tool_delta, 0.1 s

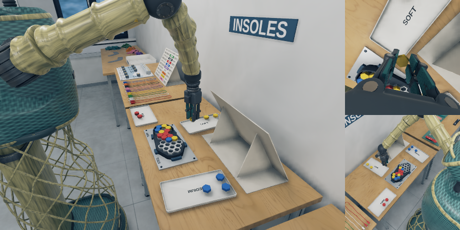R 88 534 977, 0 100 -1, 67 -1 -75, 29. Base. Camera 641, -2 47 88, 100 4 0

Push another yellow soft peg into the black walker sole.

R451519500501499496489
